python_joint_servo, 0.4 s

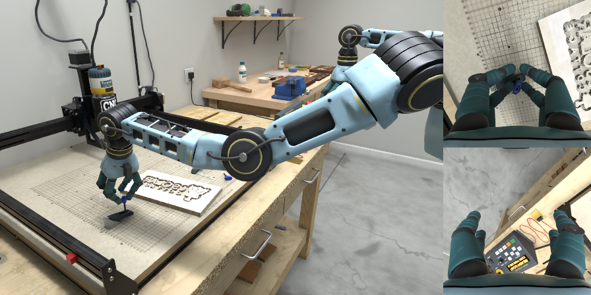R joints 90 -3 -84 45 -94 94 138, 570 13 209, 0 0 -100, 0 100 0, 112, tips 19 -66 131, 19 66 131, -19 66 131, -19 -66 131. L joints 24 46 39 51 20 -85 67, 386 732 64, 22 15 -96, 52 -85 -1, 5, tips 19 11 130, 19 -10 129, -19 -12 131, -19 14 131. Torso joints 767. Camera -309 599 481, 90 -18 -40, -20 -98 0
right.servo_j([1.572, -0.050, -1.461, 0.785, -1.648, 1.649, 2.402])
right.gripper.move(0.112)
right.move_thumb(0.019, -0.066, 0.131)
right.move_index(0.019, 0.066, 0.131)
right.move_middle(-0.019, 0.066, 0.131)
right.move_ring(-0.019, -0.066, 0.131)
left.servo_j([0.419, 0.811, 0.689, 0.885, 0.353, -1.486, 1.178])
left.gripper.move(0.005)
left.move_thumb(0.019, 0.011, 0.130)
left.move_index(0.019, -0.010, 0.129)
left.move_middle(-0.019, -0.012, 0.131)
left.move_ring(-0.019, 0.014, 0.131)
torso.move(0.767)

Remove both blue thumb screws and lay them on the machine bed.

left.servo_j([0.425, 0.822, 0.691, 0.921, 0.355, -1.534, 1.185])
left.gripper.move(0.000)
left.move_thumb(0.019, 0.009, 0.129)
left.move_index(0.019, -0.006, 0.129)
left.move_middle(-0.019, -0.003, 0.128)
left.move_ring(-0.019, 0.003, 0.127)
